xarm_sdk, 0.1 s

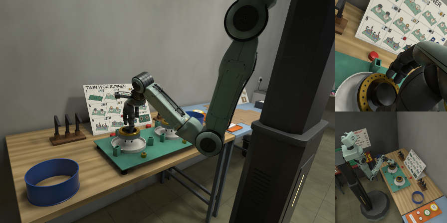R 497 134 147, 0 0 -100, 94 -34 0, 59, tips 20 17 149, 31 95 150, 8 94 150, -13 48 77. Base. Camera -247 589 503, 70 -65 -30, -66 -75 10
arm.set_servo_cartesian([497.4, 133.8, 146.8, 179.9, -0.1, 70.3])
arm.set_gripper_position(432)
arm.move_thumb(19.6, 16.6, 148.7)
arm.move_index(31.0, 94.9, 149.8)
arm.move_middle(8.3, 93.7, 150.3)
arm.move_ring(-13.3, 48.1, 77.1)
base.move(0.0, 0.0, 0.0)

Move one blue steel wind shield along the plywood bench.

arm.set_servo_cartesian([497.4, 133.8, 160.0, 180.0, -0.1, 70.1])
arm.set_gripper_position(408)
arm.move_thumb(19.4, 18.3, 148.8)
arm.move_index(31.0, 93.9, 149.9)
arm.move_middle(8.2, 94.4, 150.3)
arm.move_ring(-13.3, 48.4, 78.7)
base.move(-0.1, 0.0, 0.0)
